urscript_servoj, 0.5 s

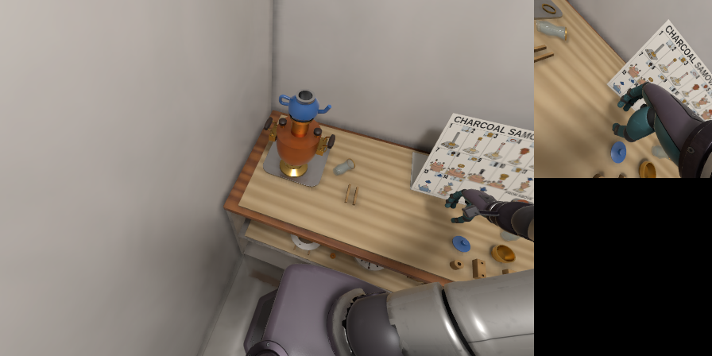R joints 59 46 21 103 54 20 -107, 486 -256 152, 0 1 -100, 98 19 0, 33, tips 15 23 124, 23 71 126, 6 71 125, -10 40 66, -21 39 60. Torso joints 747. Base. Camera 5 176 857, 48 18 -86, 35 -94 0
servoj([1.0310, 0.8024, 0.3653, 1.8043, 0.9361, 0.3474, -1.8678])
rq_move(167)
set_thumb([0.015, 0.023, 0.124])
set_index([0.023, 0.071, 0.126])
set_middle([0.006, 0.071, 0.125])
set_ring([-0.010, 0.040, 0.066])
set_little([-0.021, 0.039, 0.060])
set_torso([0.747])
set_base([0.000, 0.000, 0.0000])

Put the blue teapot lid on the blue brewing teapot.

servoj([1.1406, 1.0603, 0.2930, 1.5514, 0.8945, 0.4469, -1.9849])
set_ring([-0.011, 0.040, 0.066])
